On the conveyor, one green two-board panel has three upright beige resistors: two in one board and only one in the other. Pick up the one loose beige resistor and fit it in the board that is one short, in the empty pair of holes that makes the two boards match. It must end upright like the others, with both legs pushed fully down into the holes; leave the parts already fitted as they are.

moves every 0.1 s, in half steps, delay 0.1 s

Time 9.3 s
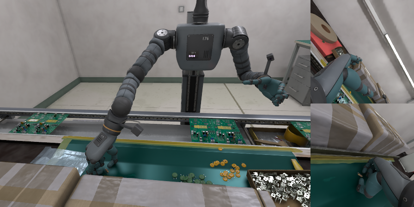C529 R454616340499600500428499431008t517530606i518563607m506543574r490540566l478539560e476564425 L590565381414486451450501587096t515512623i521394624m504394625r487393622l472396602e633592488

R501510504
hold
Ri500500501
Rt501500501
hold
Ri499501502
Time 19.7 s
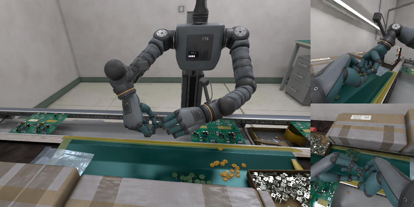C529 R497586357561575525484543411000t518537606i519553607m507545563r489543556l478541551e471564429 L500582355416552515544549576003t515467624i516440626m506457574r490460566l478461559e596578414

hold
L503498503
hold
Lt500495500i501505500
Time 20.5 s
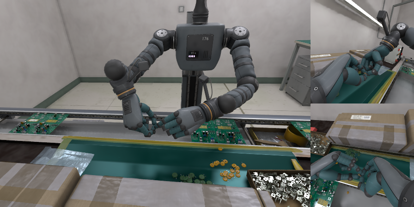C529 R497586357561575525484543411000t517537607i519553607m507545563r489543556l478541551e471564429 L500582354417553517544543579000t515463624i516444626m506457574r490460566l478461559e596577413

Lt500494498i500507497m500500499r500500499l500500499
Lt501490496i501510495m500500497r500500497l501500497
hold
Lt501490497i502510497m500500497r500500497
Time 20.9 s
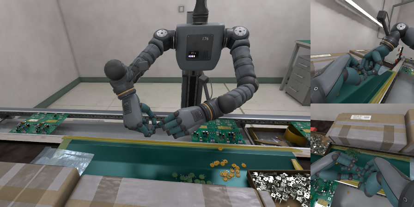C529 R497586357561575525484543411000t517537607i519553607m507545563r489543556l478541551e471564429 L500582354417553517544543579000t515462624i516446625m506456572r490460564l479461558e596577413

Lm500500497r500500497l501500498
Lm500500497l501500498
Lm500500497r500500497l500500498
Li501510496m500500497r500500497l500500498
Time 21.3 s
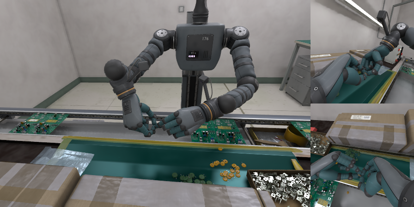C529 R497586357561575525484543411000t517537607i519553607m507545563r489543556l478541551e471564429 L500582354417553517544543579000t515461624i517446626m506456569r490460561l479461555e596577413

hold
Lm500500497r500499497l500499498
Lt501493498i501507498m500500497
Lt501496499i501504499m500500499r500499499
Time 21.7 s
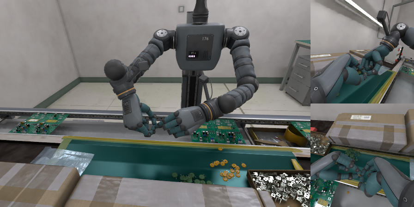C529 R497586357561575525484543411000t517537607i519553607m507545563r489543556l478541551e471564429 L500582354417553517544543579000t515462624i516446625m506456566r490460558l479460553e596577413

Lt500499500i500501500m500500501r500500501l500500501
Lt500501500i500500499m500500502r500501501l500501501
Li500499500r500501501
Lt500501500i500498500
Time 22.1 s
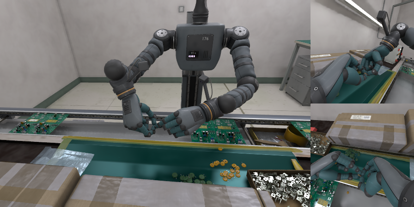C529 R497586357561575525484543411000t517537607i519553607m507545563r489543556l478541551e471564429 L500582354417553517544543579000t515463625i516445626m506456565r490459558l478460553e596577413

Lt500502500i499497500
Lt500504500i499495500
hold
Lt500502500i499495500
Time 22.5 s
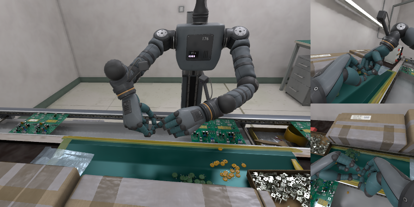C529 R497586357562575525484543411000t517537607i519552607m507545563r489543556l478541551e471564429 L500582354417553517544543579000t514465625i516443625m506456566r490460558l478460553e596577413

Rt501505497i500496498 Li500498500
Li500500499
Li500501500m500500502r500500503l501500502
Li500499500r500500504l501500504
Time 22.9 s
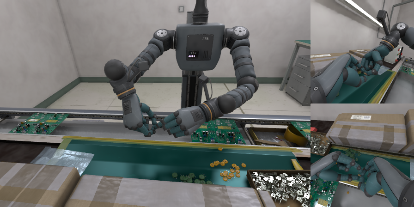C529 R497586357561575525484543411000t517537607i519553607m507545563r489543556l478541551e471564429 L500582354417553517544543579004t514467625i516440625m507456566r490460558l478460553e596577413

Li500499501m500500502r500501504l501501503
Lm500500502r500500502l500501503
Lm500500502r500500502l500500502
Lm500500502r500500502l500500503
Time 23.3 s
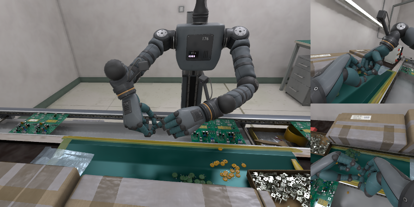C529 R497586357561575525484543411000t517537607i519553607m507545563r489543556l478541551e471564429 L500582354417553517544543579005t514467625i516439626m507456569r491460563l479461557e596577413

Lm500500502l500500502
L503496503494504500500m500500502r500500502
L503496503485508499500m500500502
L501496504478512499500m500500502
Rt501506497i500497499 L502496506474516498500m500500502
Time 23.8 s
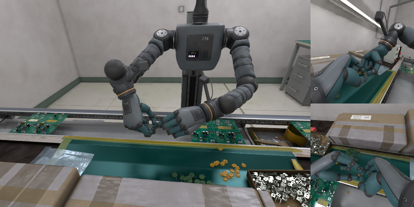C529 R497586357561575525484543411000t517537607i519553607m507545563r489543556l478541551e471564429 L500582354418554517546547575005t514467625i516439626m507456572r491461565l479461559e595576413

L502494506472516497500m500500502
L501494504473514496500
L501496504478514499500
L502498506480512498500
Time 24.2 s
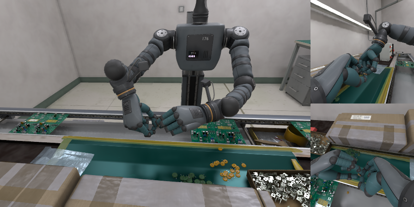C529 R497586357561575525484543411000t517538607i519553608m507545563r489543556l478541551e471564429 L500581355421559515555559559005t514467625i516439626m507457574r491460566l479461559e592575412

Rt501503498i501497498m500500501 L502496506485508499500
Rt501502498i501498498m500499502r500499502l501500502 L501496504491504499500
Rm500499503r500499503l501499503 L503498503496502499500
Ri500498499m500499504
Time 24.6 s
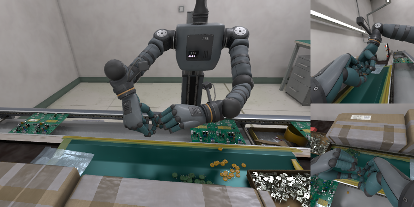C529 R497586357561575525484543411000t518537607i519553608m507545563r489543556l478541551e471564429 L500581355422561514559565548005t514467625i516439626m507456574r491460566l479461559e590574412

Rr500499502
hold
L503498503502500499500
L503498501509496495500
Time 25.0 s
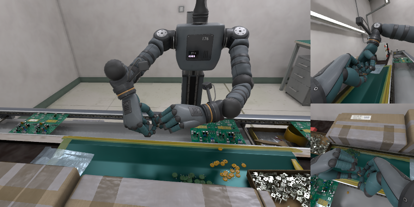C529 R497586357561575525484543411000t518538606i519553608m507544567r490541560l479540554e471564429 L500581355422562513560565547005t514467625i516439626m507456574r491460566l479461559e590574412

L502498499516492490500
L502498499520492489500
L503498501518492490500
L504498501511494494500
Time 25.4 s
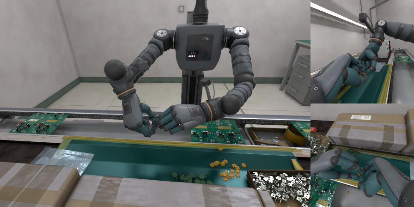C529 R497586357561575525484543411000t518538606i519553608m507544567r490541560l479540554e471564429 L500582354425564517561556556005t514467625i516439626m507456574r491460566l479461559e591572410

hold
hold
Lt500496500i500504500
Lt501494500i501507500
hold
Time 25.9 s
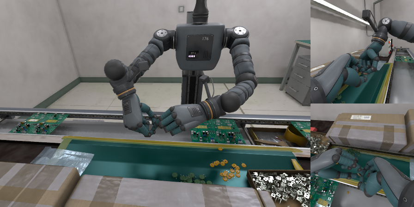C529 R497586357561575525484543411000t518538606i519553608m507544567r490541560l479540554e471564429 L500582354427566518561552560004t514467625i516440626m507456574r491460566l479461559e592571410

Lt500494499i501507499
Lt500498499i500504499
Lt501494498i501508497m500500499r499499499l500499499
Lt502490497i502511496m500500497r500500497l501500497
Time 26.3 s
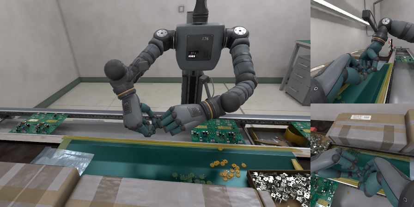C529 R497586357561575525484543411000t518538606i519553608m507544567r490541560l479540554e471564429 L500582354427565518561552560000t515462625i516445626m507456574r491460566l479461559e592571410

Lt502489496i502511496l501499497
Lt501489496m500500497r500500497
Lt501491497i501509497m500500497r500500497l501499497
Lt501495499i501506498m500500497r500500497
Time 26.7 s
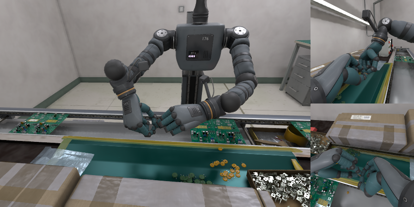C529 R497586357561575525484543411000t518538606i519553608m507544567r490541560l479540554e471564429 L500582354427565518561552560000t515461624i516446626m507456571r490460562l479460556e592571410

Rt500502500i501497498m500500501r500500501l500500501 Lt501496499i501505498m500500497r500499498l500500498
Ll499499499
Rt500501500i500499499
Rt500500499i499500500m500500499r500500499l500500499 Lr499499500
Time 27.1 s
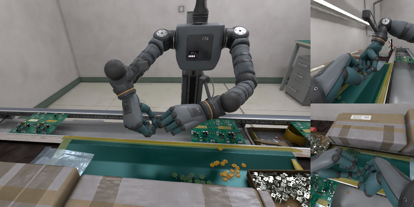C529 R497586357561575525484543411000t518537607i519553608m507544568r490541560l478540555e471564429 L500582354427565518561552560000t515462624i517445626m507456567r490459560l479460554e592571410

Rt500499499i499501500m500500499r500500499
Rt500498499i500502500 L501498504
Rt500497500i499503500
Rt500496500i499504500
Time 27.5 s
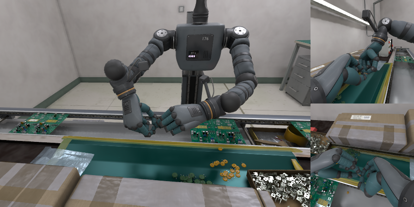C529 R497586357561575525484543411000t518537606i519554608m507544567r490541560l478540554e471564429 L500582354427565518561552560000t515462624i517445626m507456567r490459560l478459554e592571410

Rt500496501i499508500m500500502r500500502l501500502
Rt500498501i499506500m500499504r500500503l501499503
Rr500500504l501498503
Rm500499504l501499503
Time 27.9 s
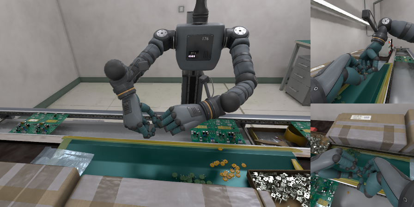C529 R497586357561575525484543411005t518533606i518561608m507544569r490541561l478540555e471564429 L500582354427566518561552560000t515462624i517445626m507456567r490459560l478459554e592571410

Rr500500502l500500502
Rr500500502
Rm499501502l500500501
Rl500500501
Rr500499501
R501494502 L509494503
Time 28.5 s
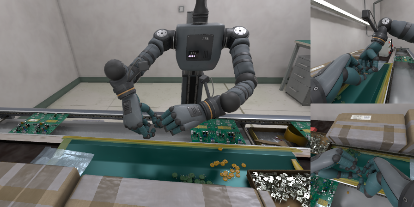C529 R497586357561575525484543411005t518533607i518562608m506543574r490541565l478539559e471564429 L500582354427565518561552560000t515462624i517445626m507456567r490459560l478459554e592571410

R496488499 L519488500499502498500
R496484493500502500500 L528484501494504496500
R500482487504504501500 L538484506487508492500
R510486486509510503500 L544490512483514487500
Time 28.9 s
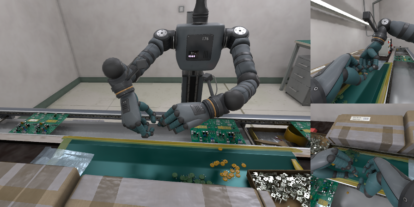C529 R496584356562575525484543411005t518533607i518562608m506543574r490540566l478539559e471563428 L503580354428567518563552558000t515462624i517445626m507456567r490459560l478459554e595571409

R521494487512516504500 L551494514477516482500e537482490
R525504487512520504500 L553498520475518481500t501494498
R528508490514520504500 L554502522474518479500i500505499l501501501
R531510492515520506500 L552506523474518479500i501506498
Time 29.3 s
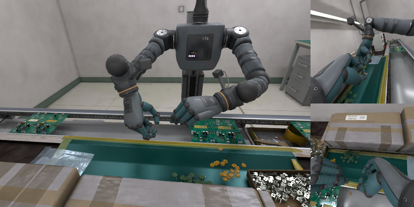C529 R499583352563574525473550418005t518533607i518562608m506543574r490540566l478539559e475559424 L514579356439578514575552542000t515462624i517445626m507456567r490459560l478459554e604568408

R531510492515520506500 L553508524477520480500t501493498i501508498r500499499l501500500
R532512494515518506500 L551512525477520480500i501509497m500499498l500499499
R532512494514518504500 L549512526475518481500t500491497i501509497r500499498l500499498
R532514494514520504500 L549514526474518479500i502510496m500500497r500499497l500499498
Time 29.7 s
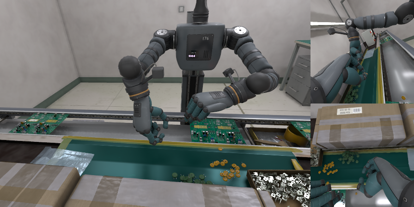C529 R505585349563573524460558429005t518533607i518562608m506543574r490540566l478539559e480558420 L526581361453588505587545521000t516462624i516445626m507456567r490458559l479459554e612567408

R532516495515520506500 L547518526474518479500t501490496i502510496m500500498
R530514496515520506500 L545520527477518480500t501490497m500500498r500499498l500500498
R528514497514520504500 L545522527477518480500l500500499
R528514497514520504500 L544526525474518479500
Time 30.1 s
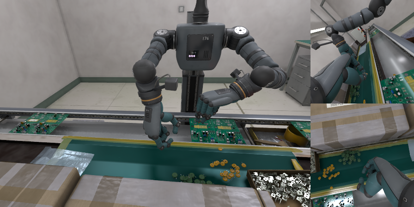C529 R512589347564573523448563443005t518533607i518562608m506543574r490540566l478539559e487556417 L537586366467594493594533501000t515461624i517446626m507456564r490457557l478458552e621567410

R527512497514520504500 L542530526474518479500
R521510499512518504500 L535530522477516482500
R516506499509514503500 L525530519482514485500
R509506501508510504500 L517526513488510489500
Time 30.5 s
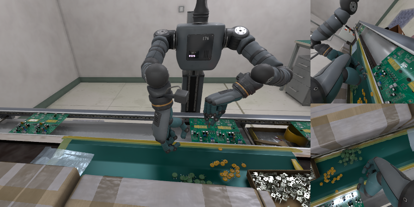C529 R518592346566573521438567459005t518533607i518562608m506543574r490540566l478539559e496551413 L547593370480595477597516482000t515461624i517446626m507455563r490457556l478458551e629567414

R506502504507508502500 L510524509494506494500
L504520507
hold
hold
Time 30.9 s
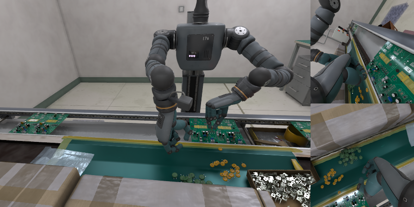C529 R519593345566573520436568465005t518533607i518562608m506543574r490540566l478539559e498549412 L549598372483595473597511477000t515461624i517446626m507455563r490457556l478458551e630568415

hold
hold
hold
R499500509 L498498501
hold
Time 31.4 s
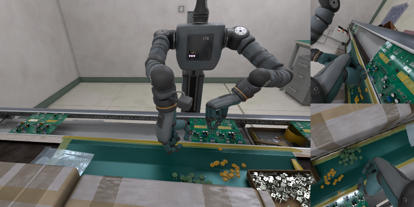C529 R519593345566573520436568465005t518533607i518562608m506543574r490540566l478539559e498549412 L549598371483595473597511478000t515461624i517446626m507455563r490457556l478458551e630568415

L498500501
hold
hold
L499502503498508501500
L495510504496518501500
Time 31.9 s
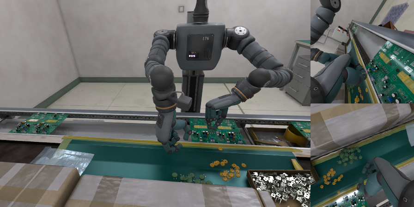C529 R519593346566572520436568465005t518533607i518562608m506543574r490540566l478539559e497550413 L549598371483595473597511478000t515461624i517446626m507455563r490457556l478458551e630568415

L491522505494526502500
L488532508494528502500
L489530506496518501500
L493522504
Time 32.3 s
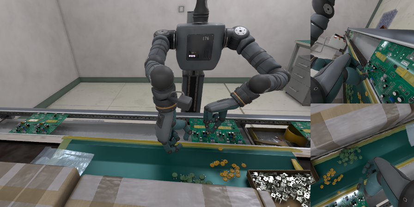C529 R519593346566573520436568465005t518533607i518562608m506543574r490540566l478539559e497550413 L547602372477594474591511461000t515461624i517446626m507455563r490457556l478458551e627570415

L499514503
L501510502
hold
L499500503
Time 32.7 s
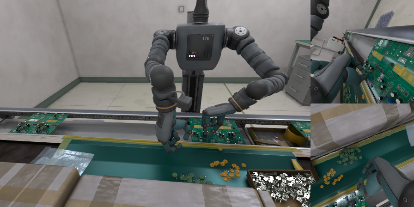C529 R519593346566573520436568465005t518533607i518562608m506543574r490540566l478539559e497550413 L546606372476593474590511458000t515461624i517446626m507455563r490457556l478458551e626571415

hold
hold
L499500503
L499502504
L501504504
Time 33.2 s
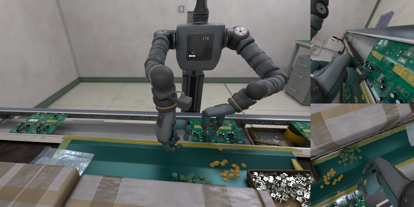C529 R519593346566572520436568465005t518533607i518562608m506543574r490540566l478539559e497550413 L546606372476593474590511458000t515461624i517446626m507455563r490457556l478458551e626571415

hold
L501502502
L499502503
L499502503
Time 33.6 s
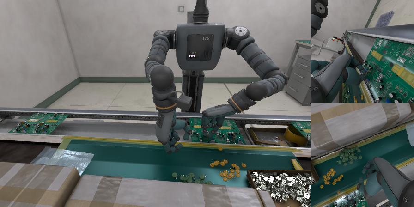C529 R519593346566573520436568465005t518533607i518562608m506543574r490540566l478539559e497550413 L546607372476593474590511458000t515461624i517446626m507455563r490457556l478458551e626572416

L501502502
L501502502
hold
hold
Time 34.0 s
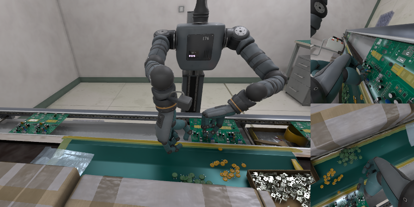C529 R519593346566572520436568465005t518533607i518562608m506543574r490540566l478539559e497550413 L546608372476593474590511458000t515461624i517446626m507455563r490457556l478458551e626572416

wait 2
Le498494494
L501500504
L501500504
hold
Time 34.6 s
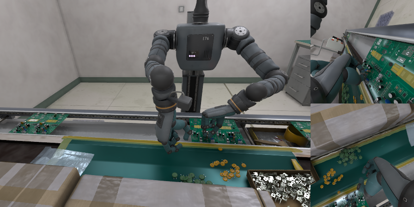C529 R519593346566572520436568465005t518533607i518562608m506543574r490540566l478539559e497550413 L546608372476593474590511458000t515461624i517446626m507455563r490457556l478458551e626571415

hold
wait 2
L499504503
L499506503
L501506504
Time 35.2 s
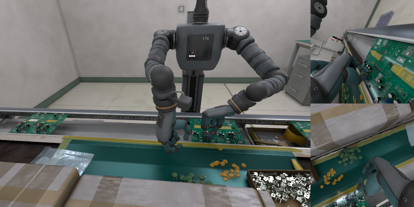C529 R519593346566573520436568465005t518533607i518562608m506543574r490540566l478539559e497550413 L546608372476593473590512458000t515461624i517446626m507455563r490457556l478458551e626572416

L501506504
L501506504501502497500
hold
hold
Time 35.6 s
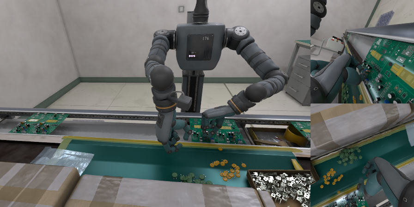C529 R519593346566573520436568465005t518533607i518562608m506543574r490540566l478539559e497550413 L546608372476593474590511458000t515461624i516445626m507455563r490457556l478458551e626572415

L501506502500500500500
hold
hold
hold
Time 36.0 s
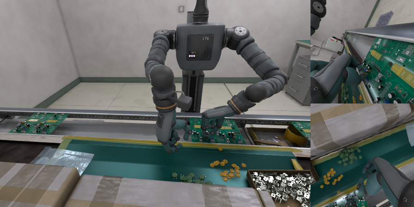C529 R519593346566572520436568465005t518533607i518562608m506543574r490540566l478539559e497550413 L546609372476593474590511458000t515460624i516445626m507455563r490457556l478458551e626572415

L501502502t501495498i501505498
L501502504t500501500i500501500
L501498504i500499500
L501494504t500502500i500499500
